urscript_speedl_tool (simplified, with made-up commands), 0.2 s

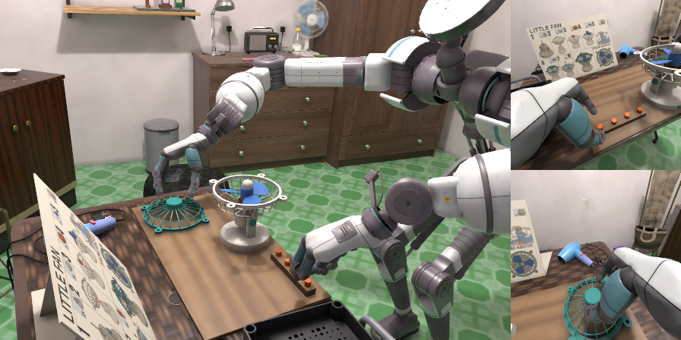R -187 533 1047, -2 82 -57, -100 0 3, 41, tips 21 16 153, 22 100 155, 9 54 93. L 147 549 737, -17 93 33, 91 2 41, 24, tips 21 -27 154, 22 -89 155, 8 -54 93. Base. Camera 1338, 2 40 91, 100 -5 0

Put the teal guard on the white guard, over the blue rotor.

right: speedl(in_tool([0.000, 0.000, 0.000, 0.00, 0.00, 0.00]), a=5)
right: rq_move(168)
right: set_thumb([0.000, 0.000, 0.000])
right: set_index([0.000, 0.000, 0.000])
right: set_middle([0.000, 0.000, 0.000])
left: speedl(in_tool([-0.024, 0.004, 0.014, 0.03, 0.05, -0.19]), a=5)
left: rq_move(203)
left: set_thumb([0.000, 0.000, 0.000])
left: set_index([0.000, 0.000, 0.000])
left: set_middle([0.000, 0.000, 0.000])
set_base([0.000, 0.000, 0.00])
